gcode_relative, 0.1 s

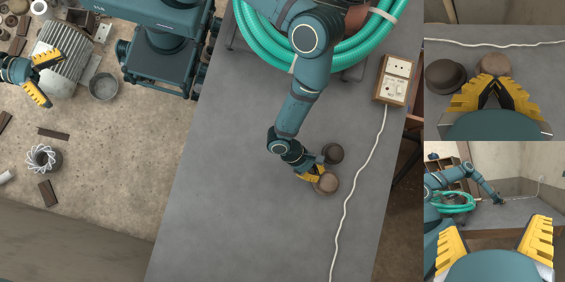R 468 -65 305, -7 100 -7, 100 7 4, 87. L 484 676 37, 27 79 -54, 95 -32 0, 0. Camera 610 367 1112, -12 -3 -99, -28 96 0

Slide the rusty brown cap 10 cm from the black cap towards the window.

T2 G91 G1 X-2.3 Y-8.4 Z12.5 A0.0 B0.0 C0.0 S0.2
